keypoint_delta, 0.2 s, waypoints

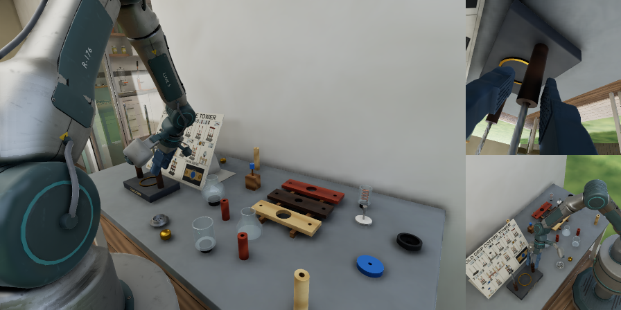R -298 316 772, -52 83 20, -35 0 -94, 36. Base. Camera 423, -3 34 94, 100 7 0

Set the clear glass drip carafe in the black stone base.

R530475484500499503496498495 B500501500
